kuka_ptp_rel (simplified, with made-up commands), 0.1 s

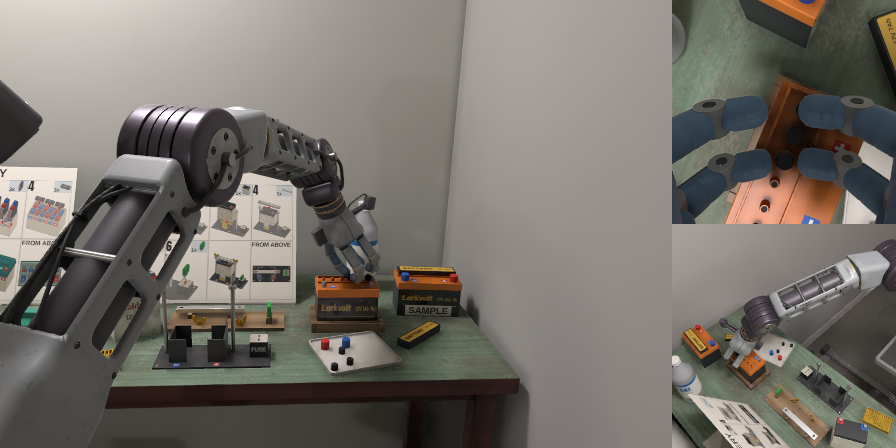R joints -65 44 60 -21 57 140, 725 676 96, 42 18 -89, 40 -92 0, 16, tips 18 -16 131, 18 16 130, -18 16 130, -18 -16 130. Torso joints 213. Camera 565 -303 454, 11 96 -25, 99 -10 4

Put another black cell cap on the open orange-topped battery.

PTP_REL {A1 0.43, A2 -1.32, A3 1.76, A4 0.94, A5 -1.25, A6 -2.83}
GRIP(17.3)
SET_ring({ring_x 0.0, ring_y 1.3, ring_z 0.2})
